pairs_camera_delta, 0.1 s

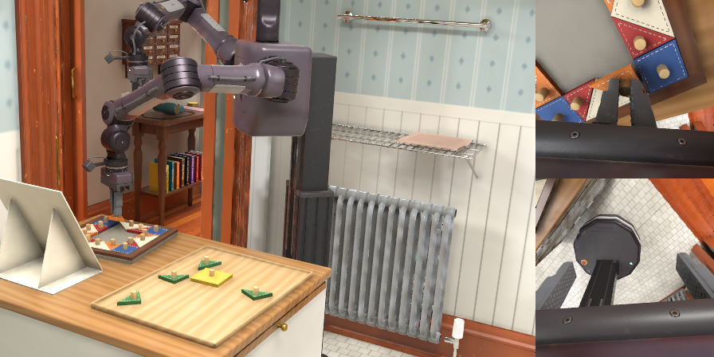R -409 -237 2200, -1 97 23, -37 -21 91, 110. L -437 93 2002, -5 97 25, -60 -23 76, 11. Base. Camera 682, 5 -97 -25

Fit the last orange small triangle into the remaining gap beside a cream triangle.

R: position x=+0 y=+0 z=+0 | L: position x=+0 y=+11 z=+3 grip=-11 | base forward=+0 left=+0 turn_left=+0.0
